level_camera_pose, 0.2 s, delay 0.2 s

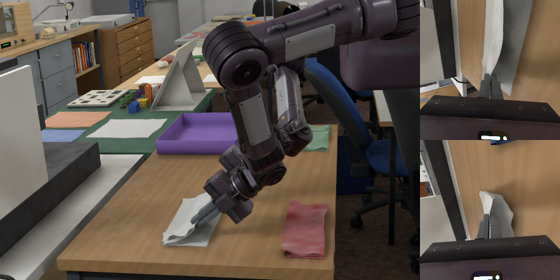R -31 574 1454, -77 63 15, 61 78 -12, 2. L -66 574 1277, -76 63 16, 61 78 -13, 2. Base. Camera 618, -2 29 96, 100 7 0
R492644614423563515561578488002 L483643569424563516561578487002 B500500500

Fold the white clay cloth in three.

R495648613421559516558580488004 L486648568421559516558581489004
